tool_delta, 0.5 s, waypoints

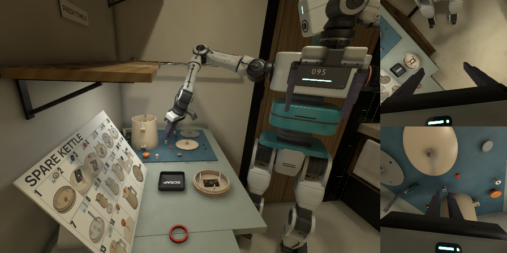R -111 407 923, -38 90 22, -50 0 -86, 24. L 358 123 503, 0 100 0, 92 0 -40, 128. Base. Camera 1261, 2 35 94, 100 -5 0

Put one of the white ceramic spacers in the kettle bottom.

R509501521500500500500 L500500500 B500500500
